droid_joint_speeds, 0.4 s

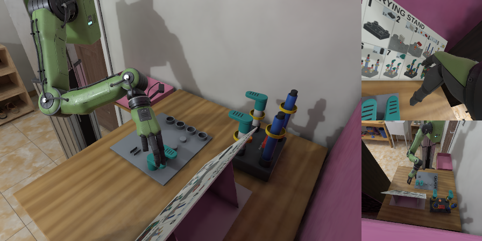R joints 15 42 102 -91 60, 513 -496 166, 10 -18 -98, 47 -86 21, 96, tips 15 -11 123, 24 105 125, 6 105 126, -10 40 66. Torso joints 734. Base. Camera 662 -966 662, -12 78 -61, 99 15 0

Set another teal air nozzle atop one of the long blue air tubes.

[-0.35, -0.02, 0.22, 0.43, -0.24, 0.00, 0.000, 0.000, 0.000, 0.000, 0.000, 0.000, 0.000, 0.000, 0.000, 0.000, 0.000, 0.000, 0.000, 0.000, 0.000, 0.000]
